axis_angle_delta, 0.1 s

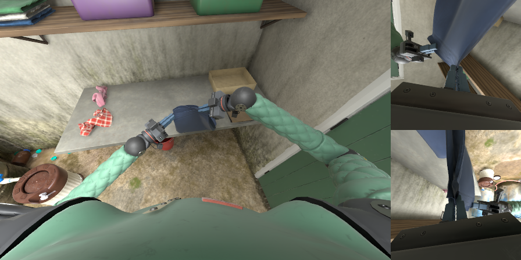R 568 -29 1114, 35 70 -62, -92 11 -39, 4. L 538 113 1093, 70 -70 14, 72 68 -17, 4. Base. Head 0 55. Camera 130 0 1572, 57 0 -82, 0 -100 0

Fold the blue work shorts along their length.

right position: -1.1 -0.3 -1.6; rotation: -0.07 -1.00 -0.03 0.5; gripper: 0.2
left position: -1.2 -0.2 -1.6; rotation: 0.11 -0.84 -0.53 0.3; gripper: 0.0
base: 0.0 0.0 0.0
head: 0.2 0.0
